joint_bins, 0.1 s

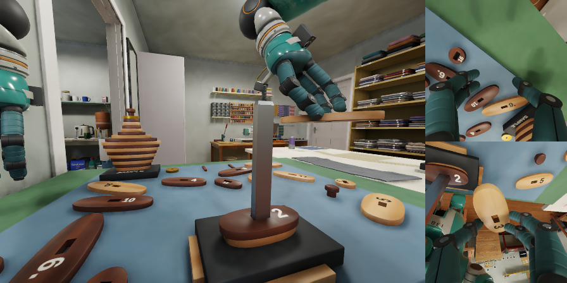R joints 136 52 -105 90 130 -109 118, 420 -174 1066, -39 -35 -85, 52 -84 10, 39, tips 0 -31 145, 12 29 147, -12 21 145. L joints 81 92 -49 117 -79 94 98, 419 328 974, 0 0 -100, 65 76 0, 57, tips 0 37 146, 12 -36 147, -12 -36 147. Torso joints 433. Base. Head 0 5. Camera 195 0 1034, 100 0 -9, 0 -100 0

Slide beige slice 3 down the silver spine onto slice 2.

139 123 131 133 124 125 104 50 128 128 128 128 128 128 128 128 128 128 128 128 128 128 128 128 116 128 128 128 128 128 128 128 128 128 128 128 128 128 128 128
